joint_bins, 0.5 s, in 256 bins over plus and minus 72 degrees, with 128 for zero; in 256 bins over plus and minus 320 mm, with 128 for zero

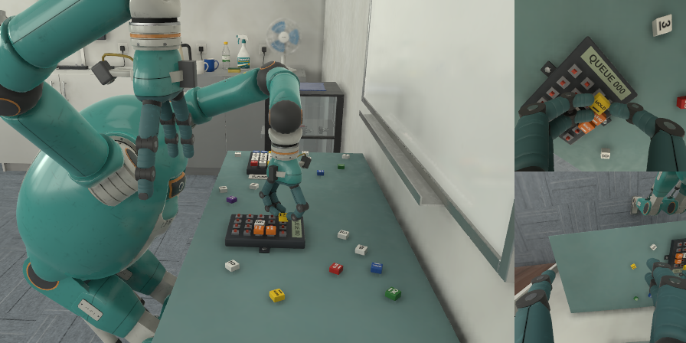R joints 69 143 -24 77 -49 116 79, 312 -540 317, 0 0 -100, 0 100 0, 126, tips 0 -75 146, 12 74 147, -12 74 147. L joints 148 23 -91 81 -65 81 44, 447 -140 55, 1 0 -100, 74 -67 0, 18, tips 0 20 129, 12 -16 130, -12 -15 130. Torso joints 272. Base. Camera 494 -1075 512, -11 93 -35, 99 12 0

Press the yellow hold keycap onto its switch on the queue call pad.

128 128 128 128 128 128 128 255 128 128 128 128 128 128 128 128 128 126 128 127 129 126 126 126 6 128 128 128 128 128 128 128 128 128 128 128 128 128
